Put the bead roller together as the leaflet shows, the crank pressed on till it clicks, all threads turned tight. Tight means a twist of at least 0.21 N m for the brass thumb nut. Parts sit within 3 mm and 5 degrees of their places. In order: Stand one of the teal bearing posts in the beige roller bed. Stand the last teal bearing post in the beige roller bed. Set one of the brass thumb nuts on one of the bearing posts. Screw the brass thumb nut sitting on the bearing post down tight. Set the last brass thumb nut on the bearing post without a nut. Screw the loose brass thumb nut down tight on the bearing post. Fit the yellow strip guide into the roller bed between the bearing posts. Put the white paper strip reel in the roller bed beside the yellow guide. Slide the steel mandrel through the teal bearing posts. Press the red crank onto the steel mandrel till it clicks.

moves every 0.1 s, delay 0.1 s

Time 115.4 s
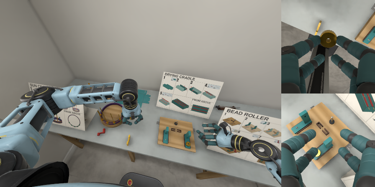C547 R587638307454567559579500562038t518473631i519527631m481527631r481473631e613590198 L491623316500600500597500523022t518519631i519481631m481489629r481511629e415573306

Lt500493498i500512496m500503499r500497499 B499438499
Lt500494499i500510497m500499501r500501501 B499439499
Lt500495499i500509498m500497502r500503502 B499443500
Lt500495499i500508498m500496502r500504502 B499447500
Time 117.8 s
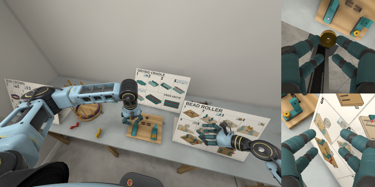C547 R586638307454567559579500562038t518473631i519527631m481527631r481473631e613590198 L490623316500600500597500523023t518520631i519480632m481484631r481515630e415573306

L499515499i500503499m500498500r500502500
L499528499i500504499m500499500r500501500
L499540499t500496499i500507498m500503499r500497499
L499549499t500494498i500509497m500506498r500494498
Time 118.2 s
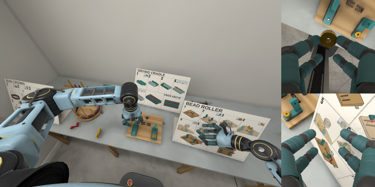C547 R586638307454567559579500562038t518473631i519527631m481527631r481473631e613590198 L490630316500600499597500523023t518520631i519480632m481483631r481516630e415576305

L499556499i500510497m500507498r500494498
L499559499t500494498
L499561499m500502500
L499557499t500495499i500508498m500499500r500500501
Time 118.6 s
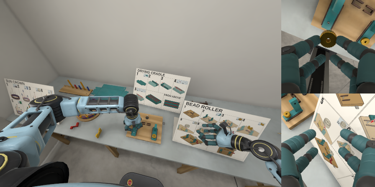C547 R586638307454567559579500562038t518473631i519527631m481527631r481473631e613590198 L491649316500600499597501523022t518519631i519481631m481489629r481511629e416583302

L499552499t500496499i500507498m500497501r500502501
L499544498501501499500t500497499i500506498r500503501
L499535498i500505499m500497501r500503501
L499524499t500498500i500504499m500497501r500503501
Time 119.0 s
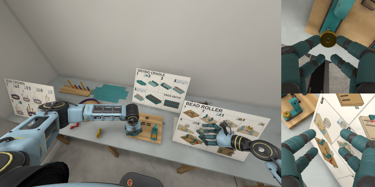C547 R586638307454567559579500562038t518473631i519527631m481527631r481473631e613590198 L490665316500600499597500523022t518520631i519481631m481487630r481513630e419588300

L499513499i500505499
L499505499501500500500t500497499i500506498m500499500r500500499
Lt500496499r500499500
L499500499t500497499i500505499r500501500
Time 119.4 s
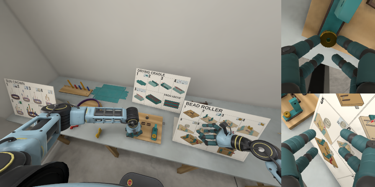C547 R586638307454567559579500562038t518473631i519527631m481527631r481473631e613590198 L490668316500600500597500523023t518520631i519481632m481485630r481514630e419589300

Lt500497499r500501500
Lt500496499i500506498m500501500r500499500
L499503499501500499500r500499500
L499505499502500499500i500507498
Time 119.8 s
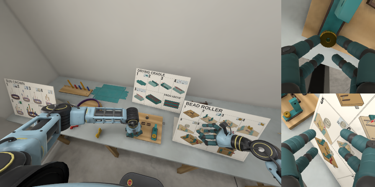C547 R586638307454567559579500562038t518473631i519527631m481527631r481473631e613590198 L490668316500600500597500523022t518520631i519481632m481485630r481514630e419590300

L499506499
L500506499i500506498
L500505499m500499500
L499505499t500497499i500505498r500501500
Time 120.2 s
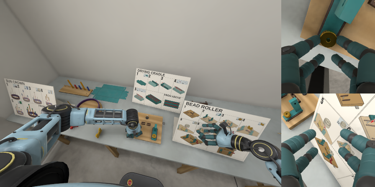C547 R586638307454567559579500562038t518473631i519527631m481527631r481473631e613590198 L490670315501600502597499523022t518520631i519481631m481486630r481514630e420590299

L499505499
L499504499
Lt500496499i500506498m500501500r500499500
Lt500495499i500508498m500503499r500497499
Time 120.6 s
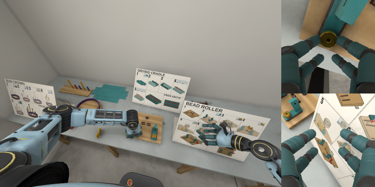C547 R586638307454567559579500562038t518473631i519527631m481527631r481473631e612590198 L490672315501600502597499523023t518520631i519481631m481485630r481514630e420591299

Lt500493498i500509497m500504498r500496498
L499500499
Lt500494499i500508498m500502500r500499500
Li500507498m500500501
hold
Lt500495498m500498500r500501500
Lt500496499i500505499m500497501r500502501
Lt500497499i500504499m500497501r500503501
Li500503499m500497501r500504501
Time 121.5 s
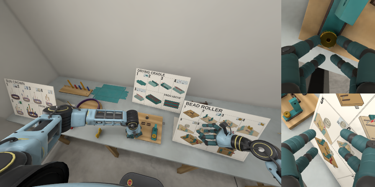C547 R586638307454567559579500562038t518473631i519527631m481527631r481473631e612590198 L490672315501600502597499522023t518520631i519481631m481486630r481513630e420591299

Lt500497499
Lt500498499m500498500
Lt500497499i500504499m500499500
Lt500495499i500506499m500502500r500498500
Lt500498500i500503500m500501500r500499500
Lt500501500i500499500m500500501r500501500
Lt500503500i500497500m500497500r500503500
Lt500505500i500495500m500494500r500506500
Li500495500
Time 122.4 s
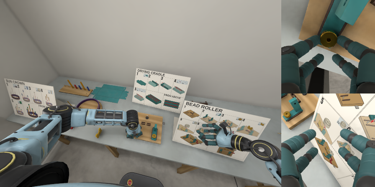C547 R586638307454567559579500562038t518473631i519527631m481527631r481473631e612590198 L490672315501600502597499523026t518522631i519479631m481484631r481516630e420591299

Lt500502500m500494500r500506500
hold
Lm500496501r500504501
hold
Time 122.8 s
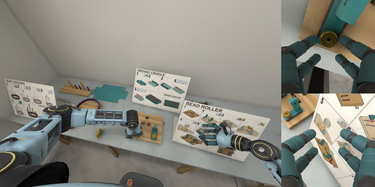C547 R586638307454567559579500562038t518473631i519527631m481527631r481473631e613590198 L490672315501600502597499523033t518525631i519475631m481477631r481523630e420591299

hold
L497500499500515500500m500499500
L493501499499538501500
L493501504499544501500
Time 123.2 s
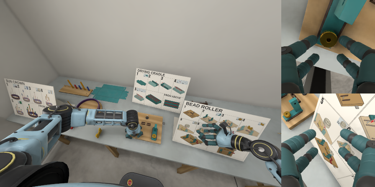C547 R586638307454567559579500562038t518473631i519527631m481527631r481473631e613590198 L490672315501600501600499508034t518525631i519475631m481476631r481524631e420590299

L496500511499533501500
L493500515
L485499516
L483500508
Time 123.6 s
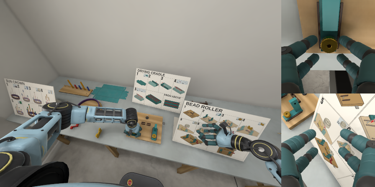C547 R586638307454567559579500562038t518473631i519527631m481527631r481473631e612590198 L488673319500600500598500480034t518525631i519475631m481476631r481524631e420588301

L490500498
L496500487
L496500478t500496499
L492500475t499495499
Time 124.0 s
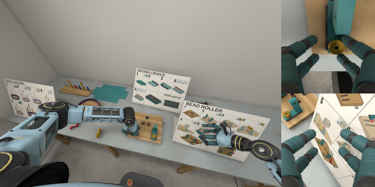C547 R586638306454567559579500562038t518473631i519527631m481527631r481473631e612590198 L485672317500600501598500479038t519530632i519475631m481476631r481524631e417587300

L487500477t499492499
L499500481t499490499
L522501485t500490498
L532501492t500493498
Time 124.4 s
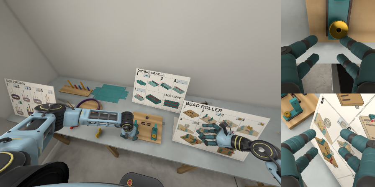C547 R586638307454567559579500562038t518473631i519527631m481527631r481473631e613591199 L486673312500600501598500479031t518522631i519475631m481476631r481524631e417588299

L524500501t500501500
L510499511t500504501
L503499519
L505499523i500504499
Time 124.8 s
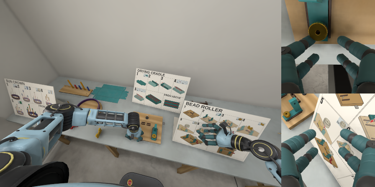C547 R586638307454567559579500562038t518473631i519527631m481527631r481473631e612591199 L491673313499600500598501480038t518524631i519470632m481476631r481524631e422590301

L510499521i500507499
L499499517i500509498
L476499514i500511498
L467499506i500510498
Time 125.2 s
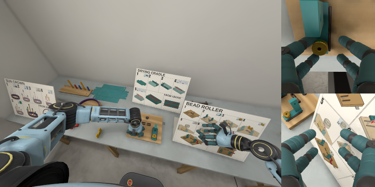C547 R586638307454567559579500562038t518473631i519527631m481527631r481473631e612590198 L491673319500600500598500480033t518524631i519475631m481476631r481524631e422589301

L475499497i500502500
L488500486i500498501
L494501479i500497501
L492501475
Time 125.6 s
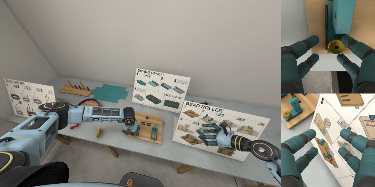C547 R586638307454567559579500562038t518473631i519527631m481527631r481473631e613590198 L486672318501600501598500480035t519529632i519477631m481476631r481524631e418588300

L487501477t499493499
L499500482t499491498e500500500
L522500485t500491498
L532500492
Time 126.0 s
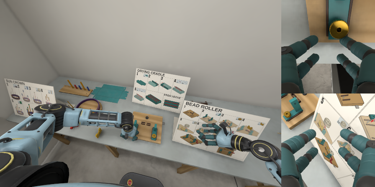C547 R587638307454567559579500562038t518473631i519527631m481527631r481473631e613591199 L486673312500600501598500479030t518523631i519476631m481476631r481524631e417588300

L524500502t500501500
L511499512t500503501
L504499519
L505499523i500503499
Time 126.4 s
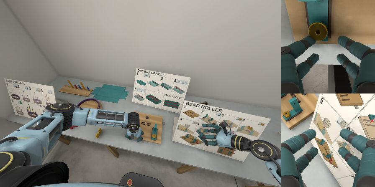C547 R586638307454567559579500562038t518473631i519527631m481527631r481473631e612591199 L491673313499600500598501480038t518524631i519470632m481476631r481524631e422590301

L510500521i500507499
L499500518i500509498
L476499514i500511498
L467499506i500510498
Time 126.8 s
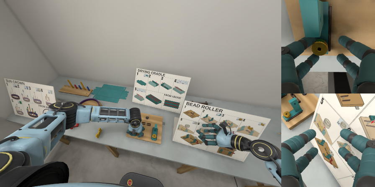C547 R586638307454567559579500562038t518473631i519527631m481527631r481473631e612590198 L491673319500600500598500480033t518524631i519475631m481476631r481524631e422589301

L475499497i500502500
L488500486i500498500
L494500479i500497501
L492501475
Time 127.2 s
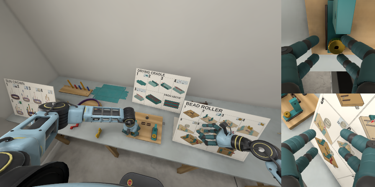C547 R586638306454567559579500562038t518473631i519527631m481527631r481473631e612590198 L486673317501600501598500480037t519530632i519477631m481476631r481524631e417587300

L487501477t499493499
L499500481t499491498
L522500485t500491498
L532500492
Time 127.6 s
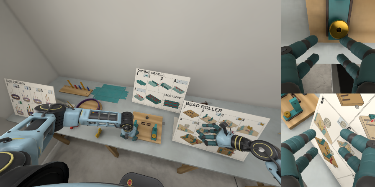C547 R587638307454567559579500562038t518473631i519527631m481527631r481473631e613591199 L486673312500600501598500479031t518523630i519475631m481476631r481524631e417588299

L524500502t500501500
L510500512t500503501
L503499519
L505499523i500503499
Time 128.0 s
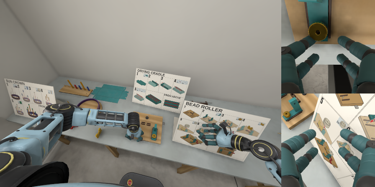C547 R586638307454567559579500562038t518473631i519527631m481527631r481473631e612591199 L491673313499600500598501480037t518524631i519470632m481476631r481524631e422590301

L510500521i500507499
L499500518i500509498
L476499514i500511498
L467499506i500510498
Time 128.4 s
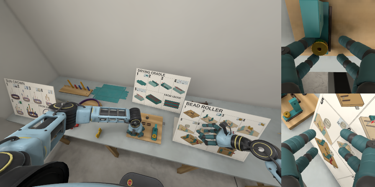C547 R586638307454567559579500562038t518473631i519527631m481527631r481473631e612590198 L491673319500600500598500480033t518524631i519475631m481476631r481524631e422589301

L475499496i500502500
L488500486i500498501
L494500479i500497501
L492501476t499496499
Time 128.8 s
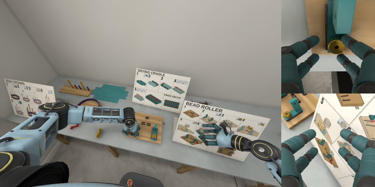C547 R586638306454567559579500562038t518473631i519527631m481527631r481473631e612590198 L486673317501600501598500480037t519530632i519477631m481476631r481524631e417588299

L487501478t499493499
L499500482t499491499i500499500
L522500485t500491499
L532500492t500493499
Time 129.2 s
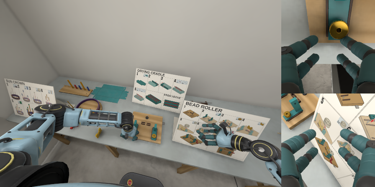C547 R586638307454567559579500562038t518473631i519527631m481527631r481473631e613591199 L486673312500600501598500480031t518523631i519476631m481476631r481524631e417589299

L524500502t500500499
L510500512t500503500
L503499519
L502499520
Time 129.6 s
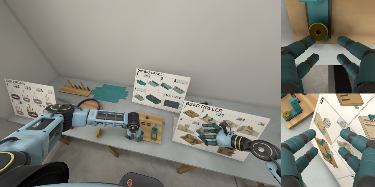C547 R586638307454567559579500562038t518473631i519527631m481527631r481473631e612591199 L491673313499600500598501480037t518524631i519470632m481476631r481524631e422590301

Li500507499
L503499507i500508498
L502499502i500510498
Li500510498
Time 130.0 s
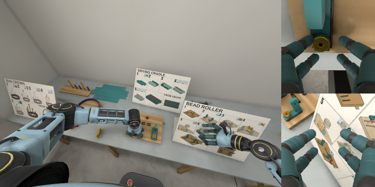C547 R586638307454567559579500562038t518473631i519527631m481527631r481473631e613590198 L492673317500600500598500480038t518524631i519470632m481476631r481524631e423590301

Li500511498
L502499500i500512498
L506499504i500513497
L505499507i500514497
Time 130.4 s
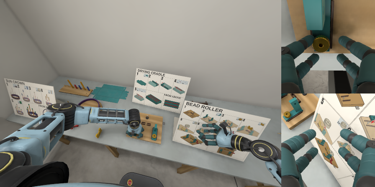C547 R587638307454567559579500562038t518473631i519527631m481527631r481473631e613590198 L493673317500600500598500480037t518524631i519470632m481476631r481524631e424590301

L487499510i500515497
L469499509i500515497
L470499502
L482499493i500498501
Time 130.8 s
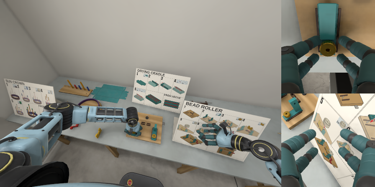C547 R586638307454567559579500562038t518473631i519527631m481527631r481473631e612590198 L486673320500600500598500480024t518525631i519484629m481476631r481524631e418588300

L493500483i500492502
L494501476i500491502
L489501476t500494499e489497496
L490500479t499492499
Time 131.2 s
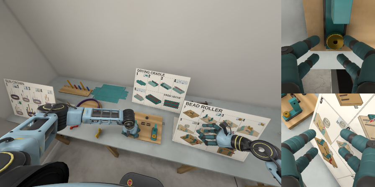C547 R586638306454567559579500562038t518473631i519527631m481527631r481473631e612590198 L484673314500600500598500479037t519530632i519477631m481476631r481524631e415588298

L510500484t500491499i500498500
L530500488t500492499
L530500497t500498500
L517500507t500502500
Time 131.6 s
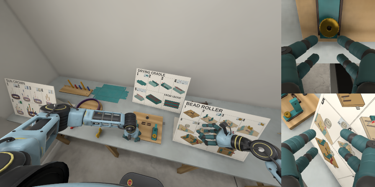C547 R587638307454567559579500562038t518473631i519527631m481527631r481473631e613591199 L491673311500600500598500480030t519522631i519475631m481476631r481524631e421590300

L506499515
L503499521
L507499522t500501500i500505499
L507499520i500509499
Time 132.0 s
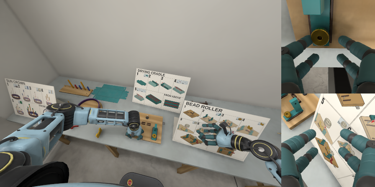C547 R587638307454567559579500562038t518473631i519527631m481527631r481473631e613591199 L493673316500600500598500480039t519524631i519468632m481476631r481524631e424590302

L488499516i500511499
L469499511i500511499
L469499502i500506499
L481500492i500499500
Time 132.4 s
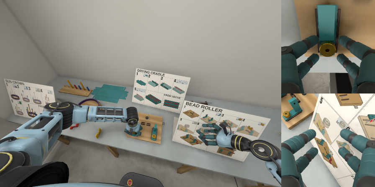C547 R586638307454567559579500562038t518473631i519527631m481527631r481473631e612590198 L487673320500600500598500480030t519524631i519478631m481476631r481524631e420589301

L493500483
L494501476
L490501476t499495499i500498500
L490501479t499492499
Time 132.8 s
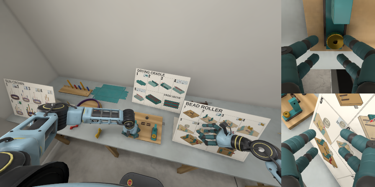C547 R586638306454567559579500562038t518473631i519527631m481527631r481473631e612590198 L484673314500600501598500480038t519530632i519476631m481476631r481524631e415588299

L510500483t499491499
L529500488t500492499
L530500497t500497500
L517500507t500502500
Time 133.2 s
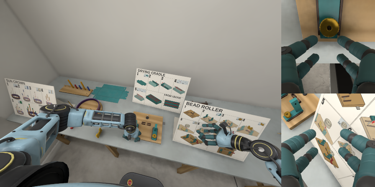C547 R587638307454567559579500562038t518473631i519527631m481527631r481473631e613591199 L491673311500600500598500480030t518522631i519475631m481476631r481524631e421590300

L506500515
L503499521
L507499522i500505500
L507499520i500508499
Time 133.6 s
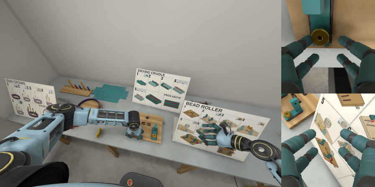C547 R587638307454567559579500562038t518473631i519527631m481527631r481473631e613591199 L493673316500600500598500480039t518524631i519468632m481476631r481524631e424590302

L488499516i500510499
L469499512i500511498
L469499502i500506499
L482500492i500500499
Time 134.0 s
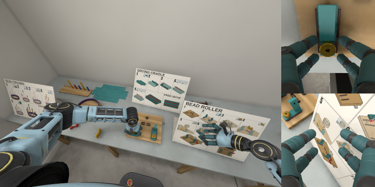C547 R586638307454567559579500562038t518473631i519527631m481527631r481473631e612590198 L486673320500600500598500480030t518524631i519478631m481476631r481524631e418588300

L493500482i500498500
L494501476
L489501476t499495500i500498501
L490501479t499492499
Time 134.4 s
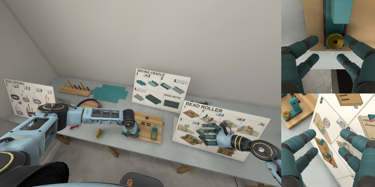C547 R586638306454567559579500562038t518473631i519527631m481527631r481473631e612590198 L484673314500600500598500479038t519530632i519476631m481476631r481524631e415588298

L510500484t500491499
L530500488t500492499
L530500497t500498500
L517500507t500502500
